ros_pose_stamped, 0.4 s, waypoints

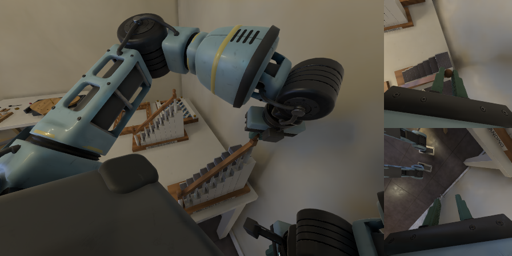R 325 -55 151, 0 -1 -100, 89 45 -1, 34. L 510 122 350, 41 27 -87, 54 -84 -1, 17. Base. Head 44 38. Camera 161 60 608, 57 55 -62, 69 -72 0
right_pose: {position: {x: 0.3251, y: -0.0554, z: 0.1513}, orientation: {x: 0.526, y: 0.851, z: -0.006, w: 0.003}}
right_gripper: {position: 0.0343}
left_pose: {position: {x: 0.5096, y: 0.1218, z: 0.3501}, orientation: {x: -0.928, y: -0.269, z: -0.245, w: 0.077}}
left_gripper: {position: 0.0174}
base: {forward: 0.0000, left: 0.0000, turn_left: 0.000}
head: {pan: 0.766, tilt: 0.664}

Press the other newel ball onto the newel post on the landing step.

right_pose: {position: {x: 0.3250, y: -0.0552, z: 0.1508}, orientation: {x: 0.526, y: 0.851, z: -0.006, w: 0.003}}
left_pose: {position: {x: 0.5095, y: 0.1215, z: 0.3484}, orientation: {x: -0.928, y: -0.269, z: -0.245, w: 0.078}}
left_gripper: {position: 0.0304}
